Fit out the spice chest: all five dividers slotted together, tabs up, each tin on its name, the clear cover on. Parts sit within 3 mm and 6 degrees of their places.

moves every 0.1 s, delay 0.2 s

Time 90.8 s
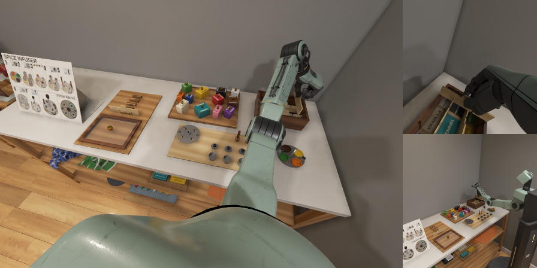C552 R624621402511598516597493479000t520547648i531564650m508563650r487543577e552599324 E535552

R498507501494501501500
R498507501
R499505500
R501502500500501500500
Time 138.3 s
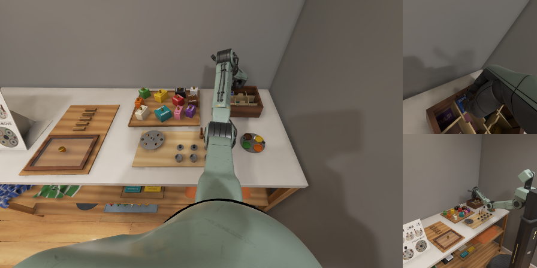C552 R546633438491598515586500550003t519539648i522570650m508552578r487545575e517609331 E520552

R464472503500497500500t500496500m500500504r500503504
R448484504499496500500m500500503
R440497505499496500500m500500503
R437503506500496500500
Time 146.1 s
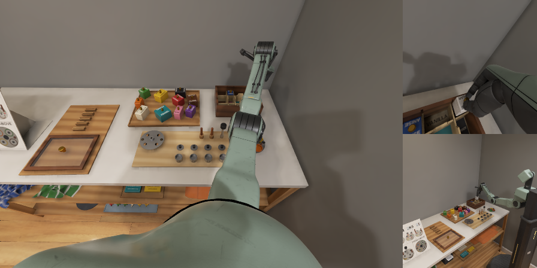C552 R577630438488598513573500568000t519542648i522567650m508553577r487545575e538601330 E520552

R499517500
R500512499
R500507499
R500503500
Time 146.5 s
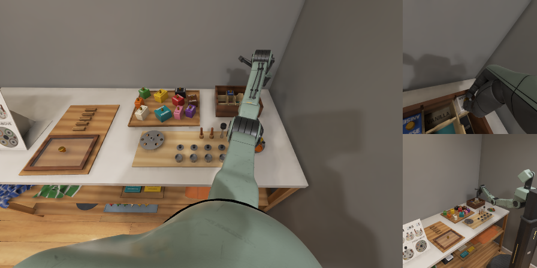C552 R576636438488598513573500568000t519542648i522567650m508553577r487545575e537604329 E520552

hold
hold
hold
Rt501509497i502491497r500499501
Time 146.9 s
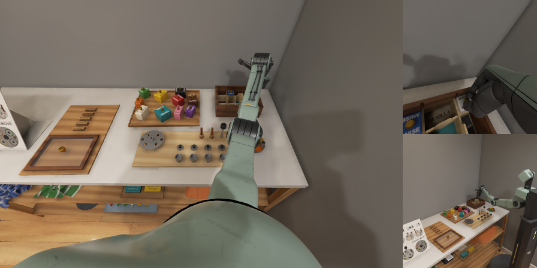C552 R576638438488598513573500568000t519542648i522567650m508553577r487545575e537605329 E520552

R500501500t500499500i500499500r500501500
R500499500i500501500r500501500
R500497500r500500499
R501494500t501500500i500501500
R500491500i499502500
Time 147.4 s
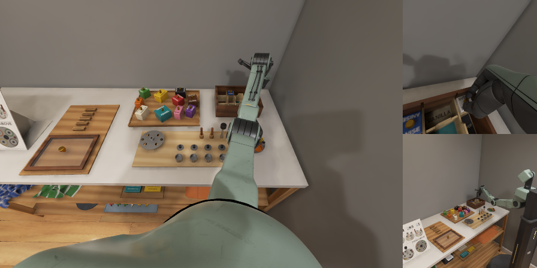C552 R576637438488598513573500568002t518539649i522568651m508553577r487545575e537605329 E520552

R500481500500498500500t500496500i499505500m500500501r500500501
R496471500500495500500t500492500i499510499m500501504r500502503
R481469498499487499500t500494500m500500505r500503504
R464473497498478498500m500500503r500503504
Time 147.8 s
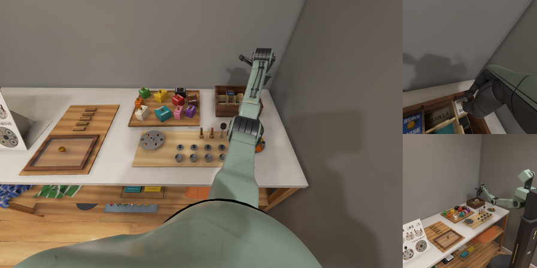C552 R575627438488599512569500572011t519534649i521575650m508553580r487546576e537602330 E520552

R452486497498472498500t501500500m500498505
R448497497499469498500m500498505
R450502496499468498500
R453502496499467498500m500500503
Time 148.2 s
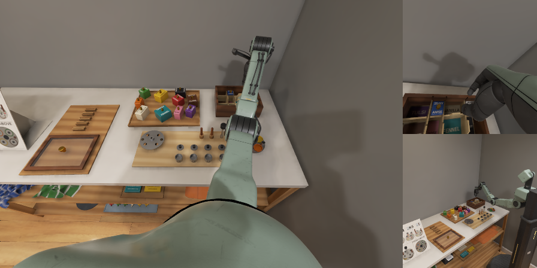C552 R557622436488599506538499592013t519533649i521579650m508551585r487548579e534604330 E520552

R455502496499467498500
R455502496499468498500m499501502
R455501496500468498500
R456501497501467498500m500501502
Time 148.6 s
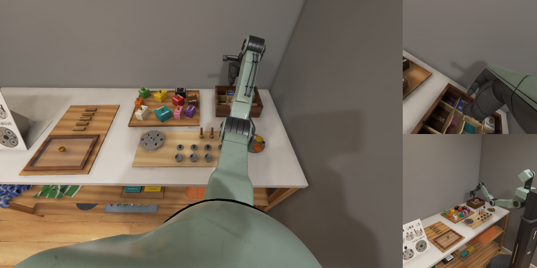C552 R534623434492600499484500599013t520533649i521579650m508551588r487548579e530604331 E520552

R455502496501467498500m500501501
R453502496501468498500
R451502495501468498500
R448503495501468499500
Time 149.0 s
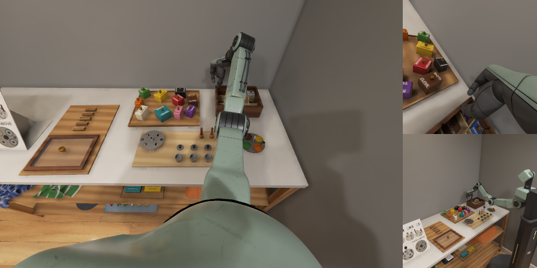C552 R517623433497600498444500583014t520533649i521579650m508552589r487548579e524599334 E520552

R448507495501471499500
R451512495502474499500
R468519496501482500500
R487523498500491501500
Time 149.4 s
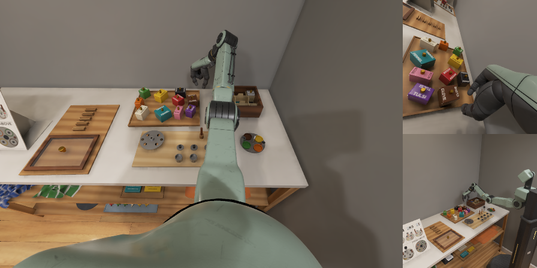C552 R495626431501600500413501549014t520533649i521579650m508552589r487548579e515591338 E520552

R498516500500497501500
hold
hold
hold
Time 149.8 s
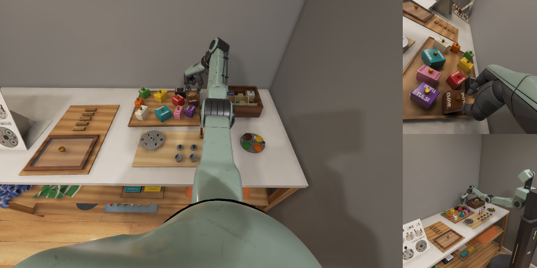C552 R491633430500600500409500542014t520533649i521579650m508552589r487548579e514591338 E520552

R497506494t500501500
R494512489t500505500i500497500
R494513489
R496510492t500504500i500497500
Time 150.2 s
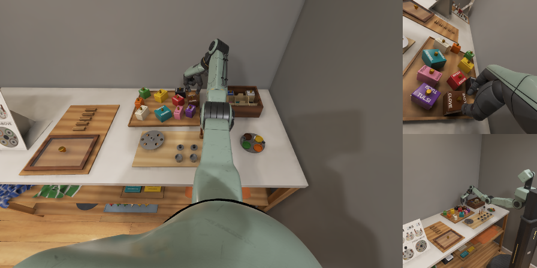C552 R490635428500600500409500542012t520534649i521579650m508552589r487548579e513597336 E520552

R499507495500500500500t500504500i500496500
R500505498t500504500
Ri500496500
Rt499504500i500496500
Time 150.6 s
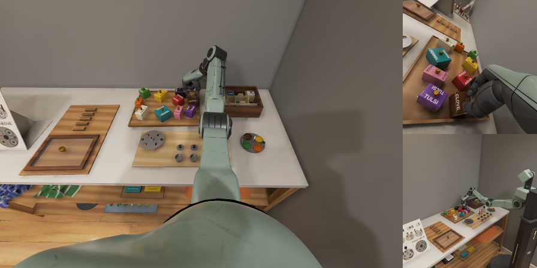C552 R489639426500600500409500542004t520540649i521574650m508552589r487548579e513603334 E520552

Rt500504500
Rt500499500i501496500
Rt500503499
Rt501510497i502491497m500500497r500501498
Rt502517494i502486494m500500496r500500496
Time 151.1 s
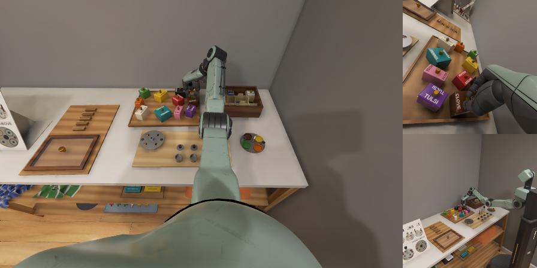C552 R489639426500600500409500542001t520542649i522571650m508553589r487548579e513602335 E520552

Rt502518494i502484494
Rm500500496r500500497
R500500500m500500496r500500497
Rr500497499
Rr500497500
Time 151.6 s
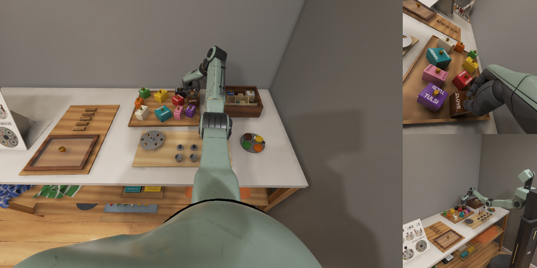C552 R489639426500600500409500542000t520544648i521570650m508553584r487548575e513603335 E520552

hold
Rr500498501
hold
Rr500498502
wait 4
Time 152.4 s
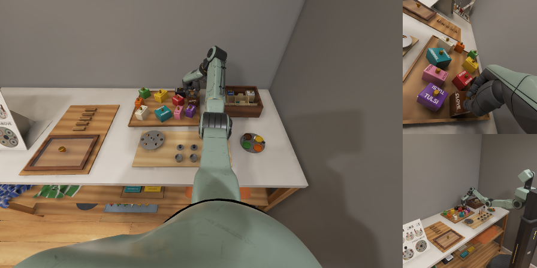C552 R489639426500600500409500542000t520544648i521570650m508553582r487543576e513603334 E520552

R500488500
R500473500
R500458500
R502451499500501500500
R509448500500503500500
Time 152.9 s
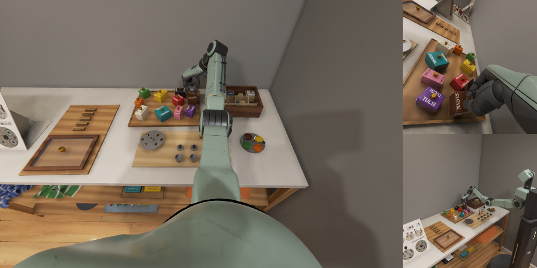C552 R489625426500600500409500542000t520544648i521570650m508553582r487543576e513598336 E520552

R520454500500505500500
R537473500500507500500
R552492499500510500500
R558501499500511500500
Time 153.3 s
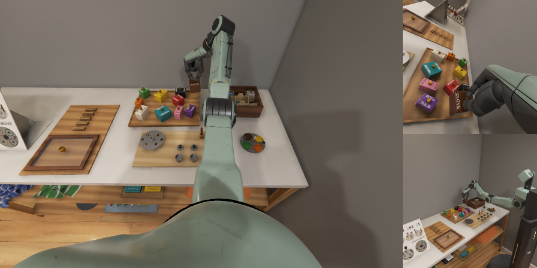C552 R501610426500600501414500550000t520544648i521570650m508553582r487543576e518590338 E520552

R557503499499511500500
R553505499499510500500
R547508499500508500500
R532515499500505500500
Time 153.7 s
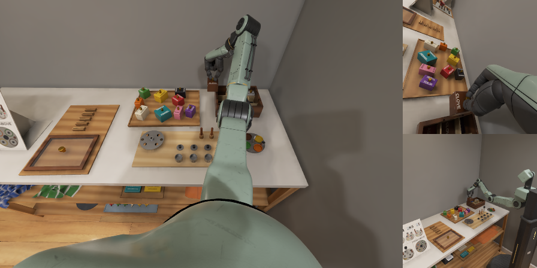C552 R525612425500600500423500564000t520544648i521570650m508553582r487543576e531591335 E520552

R516520500500502499500
R504514500
hold
hold
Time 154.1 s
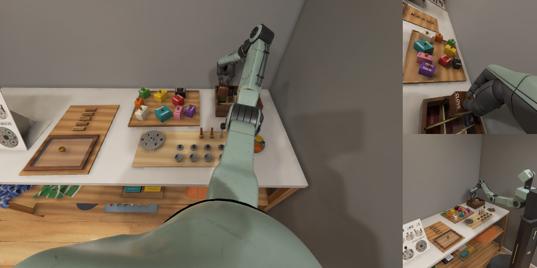C552 R532618425500600500425500566000t520544648i521570650m508553582r487543576e535594333 E520552

hold
R502501500501496500500
R503502499502492500500
R503503499502494500500
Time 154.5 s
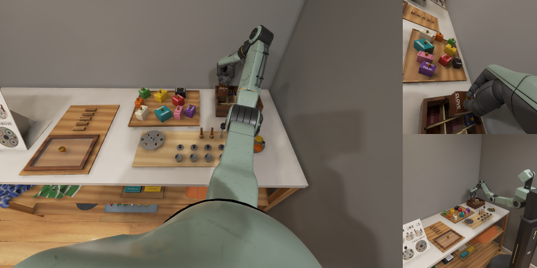C552 R533618425501600501422500563000t520544648i521570650m508553582r487543576e535594333 E520552

R502504500
R500507500
R499509500
R497511500
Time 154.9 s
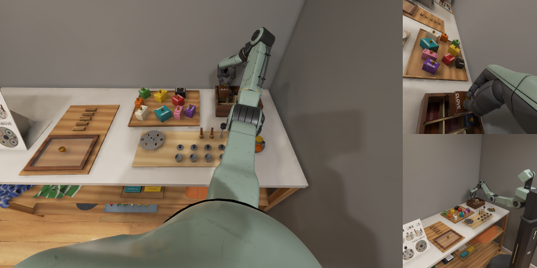C552 R533620425500600503420499560000t520544648i521570650m508553582r487543576e536594333 E520552

R497512500
R498514500
R500516500
R501519499
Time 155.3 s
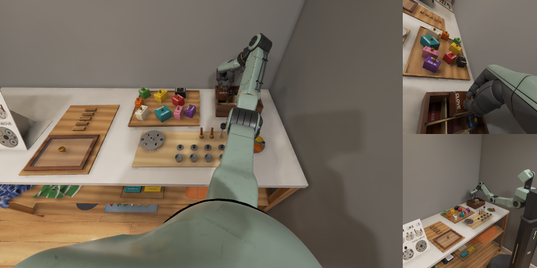C552 R532627425501600503420499560000t520544648i521570650m508553582r487543576e535597332 E520552

R501519499
R501518500
R500517500
R500513500
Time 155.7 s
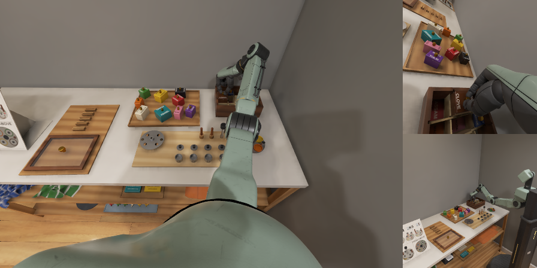C552 R532634425500600502420499560000t520544648i521570650m508553582r487543576e535601331 E520552

R500507500
R500503500
hold
hold
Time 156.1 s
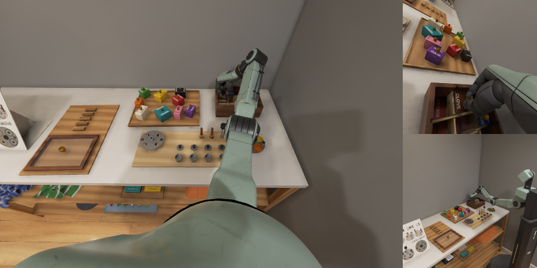C552 R532638425500600503420499560000t520544648i521570650m508553582r487543576e535603330 E520552

hold
R500500499t501508498i501492498r500499501
Rt500501500i500499500r500500499
R500499500t500499500i500501500r500501500
R500497500r500501500
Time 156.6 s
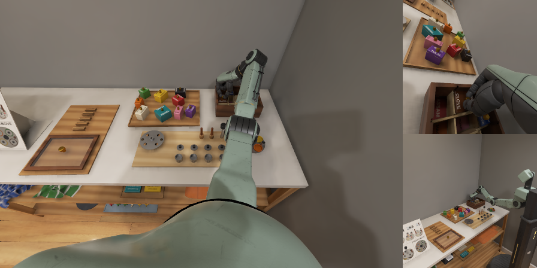C552 R532639425501600503420499560000t519542649i521571650m508553582r487543576e534603330 E520552

R500494500t500499499i500501499
R500491500
R500482500t500494500i499505500m500500501
R497472501t500492501i499507501m500500503r500502502
